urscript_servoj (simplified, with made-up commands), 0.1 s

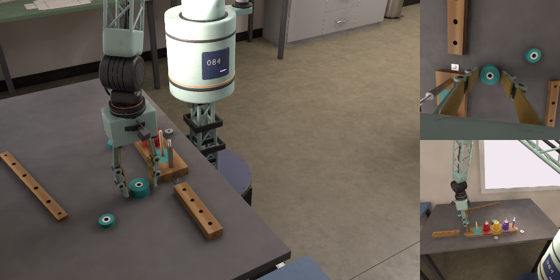R joints 41 55 104 0 21 -42, 606 -503 836, 0 0 -100, 2 -100 0, 71. Torso joints 234. Base. Camera 1492 -730 1574, -74 38 -56, 46 89 -1
servoj([0.7177, 0.9606, 1.8203, 0.0029, 0.3645, -0.7404])
rq_move(152)
set_torso([0.234])
set_base([0.000, 0.000, 0.0000])

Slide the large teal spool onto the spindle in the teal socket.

servoj([0.7175, 0.9695, 1.8241, 0.0032, 0.3460, -0.7407])
rq_move(151)
set_base([0.000, 0.000, 0.0001])
